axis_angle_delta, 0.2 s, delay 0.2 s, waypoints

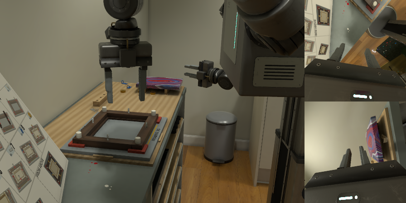R 219 -544 115, 79 -61 1, 1 -1 -100, 25. L 398 236 236, 0 0 -100, -96 -28 0, 62. Base. Camera 300 968 472, 5 -95 -32, -100 -5 1

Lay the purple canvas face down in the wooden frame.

right position: -0.4 -0.4 -0.2; rotation: 0.15 0.17 -0.97 2.0
left position: 0.1 0.0 0.0; rotation: 0.02 -0.12 0.99 0.8
